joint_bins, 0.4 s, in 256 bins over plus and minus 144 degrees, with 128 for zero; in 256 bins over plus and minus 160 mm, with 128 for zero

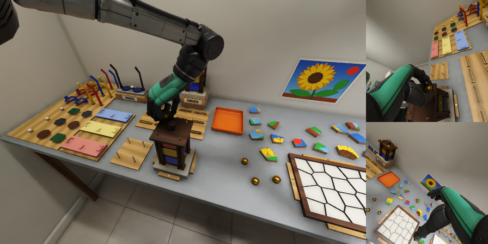R joints 128 80 -66 109 -87 105 -151, 408 -364 417, 1 0 -100, 100 -1 1, 96, tips 15 -12 123, 21 106 124, 4 106 125, -13 107 122, -28 104 102. L joints 136 12 -128 87 121 -104 166, 482 121 178, 0 0 -100, 35 -94 0, 14, tips 15 -32 124, 24 -62 125, 6 -60 124, -10 -41 64, -21 -39 58. Torso joints 207. Base. Head 9 33. Camera 162 13 460, 72 13 -68, 15 -99 -3

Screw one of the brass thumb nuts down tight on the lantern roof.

128 128 128 128 128 128 128 255 128 128 128 128 128 128 128 128 128 128 128 128 128 128 128 133 136 130 146 108 140 103 0 129 122 124 128 131 126 127 132 127 128 128 126 129 127 126 128 128 128 128 128 128
